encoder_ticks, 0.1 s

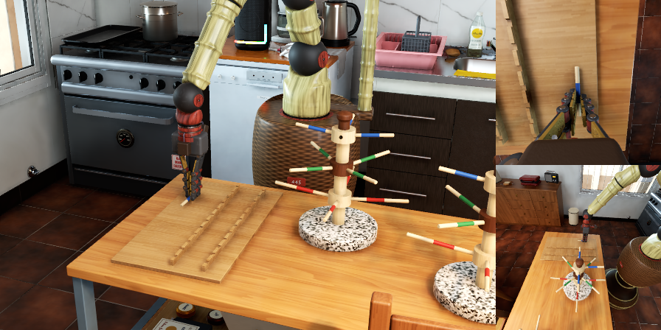R joints 28 17 41 89 0 34 -21, 511 -253 29, 0 0 -100, -13 -99 0, 8. Torso joints 177. Base. Camera 2093 287 795, -90 -21 -38, -23 97 0
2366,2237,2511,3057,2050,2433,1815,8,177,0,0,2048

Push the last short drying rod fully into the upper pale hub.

2365,2223,2504,3063,2051,2447,1815,0,177,0,0,2048
